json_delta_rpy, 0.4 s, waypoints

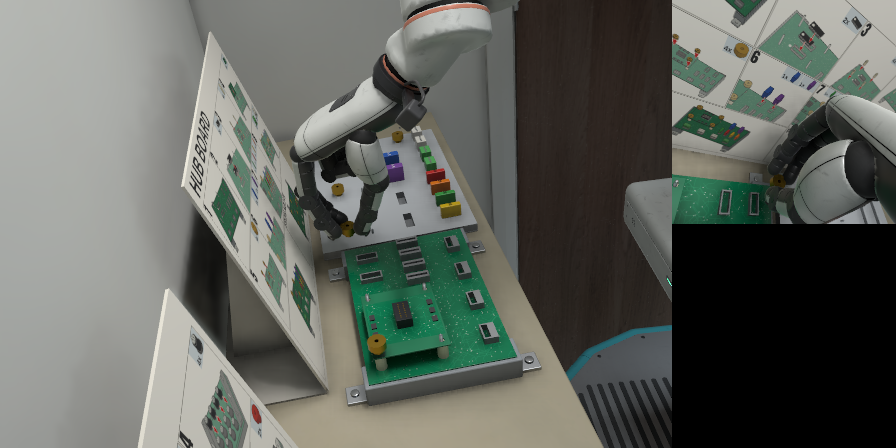R 609 107 76, 3 -2 -100, 96 -29 3, 12, tips 21 49 176, 34 82 178, 9 81 178, -14 59 84, -30 58 76. Camera 528 809 561, 11 -82 -57, -99 -2 -17

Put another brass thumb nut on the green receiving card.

{"arm": {"position": {"x": -15.6, "y": 79.4, "z": 3.6}, "rotation": {"roll": 0.1, "pitch": -0.5, "yaw": 16.6}, "grip": 0.00, "thumb": {"thumb_x": -0.9, "thumb_y": 3.4, "thumb_z": -1.0}, "index": {"index_x": -0.3, "index_y": -1.7, "index_z": -0.3}, "middle": {"middle_x": 0.0, "middle_y": -2.1, "middle_z": -1.2}, "ring": {"ring_x": 0.0, "ring_y": -0.2, "ring_z": 1.4}, "little": {"little_x": -0.2, "little_y": -0.6, "little_z": 1.4}}}
